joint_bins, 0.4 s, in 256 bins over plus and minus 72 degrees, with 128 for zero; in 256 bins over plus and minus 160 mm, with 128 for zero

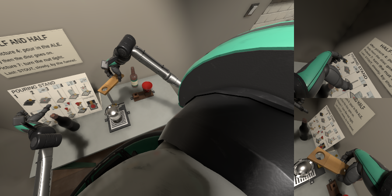R joints 21 33 -17 119 35 -86 15, 468 -176 326, 0 1 -100, 95 31 0, 42, tips 15 17 124, 24 74 126, 6 74 125, -10 42 56, -22 42 51. L joints 0 18 -20 106 133 46 -35, 561 207 293, 90 -34 -26, -35 -94 -1, 88, tips 15 5 124, 21 -98 126, 4 -98 125, -13 -98 121, -28 -97 106. Torso joints 412. Base. Head -41 56. Camera 57 -47 710, 42 -37 -83, -66 -75 1

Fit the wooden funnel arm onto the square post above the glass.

140 122 118 116 142 131 105 72 128 128 128 128 128 128 128 128 128 128 128 128 128 128 128 128 128 128 128 128 128 128 235 128 128 128 128 128 128 128 128 128 128 128 128 128 128 128 128 128 128 128 128 128
